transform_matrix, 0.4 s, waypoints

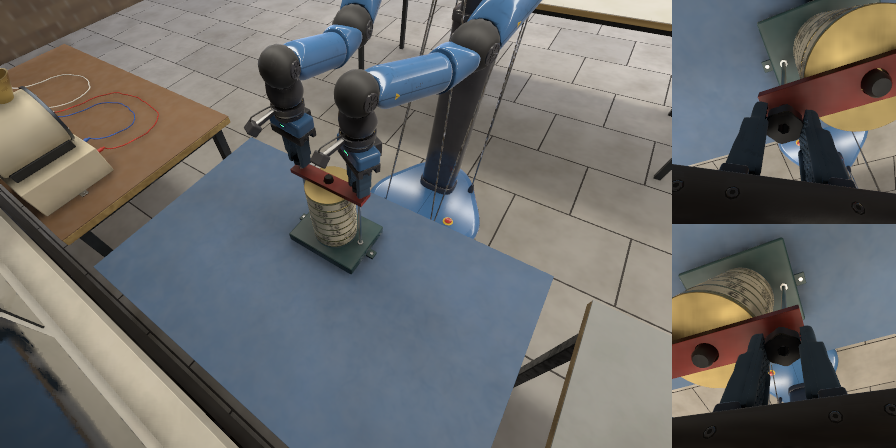R 684 -125 269, 0 0 -100, -12 -99 0, 30. L 684 45 266, 0 0 -100, -49 -87 0, 31. Base. Camera 1089 318 800, -44 -39 -81, -58 81 -8
right matrix: 0.993 -0.117 0.000 0.684 -0.117 -0.993 0.000 -0.125 0.000 0.000 -1.000 0.269; gripper: 0.030
left matrix: 0.871 -0.492 -0.001 0.684 -0.492 -0.871 -0.002 0.045 0.000 0.002 -1.000 0.266; gripper: 0.031
base: 0.000 0.000 0.000

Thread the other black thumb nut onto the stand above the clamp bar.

right matrix: 0.914 -0.406 0.000 0.684 -0.406 -0.914 0.001 -0.125 0.000 -0.001 -1.000 0.253; gripper: 0.000
left matrix: 0.680 -0.733 0.000 0.685 -0.733 -0.680 -0.002 0.045 0.001 0.001 -1.000 0.252; gripper: 0.000
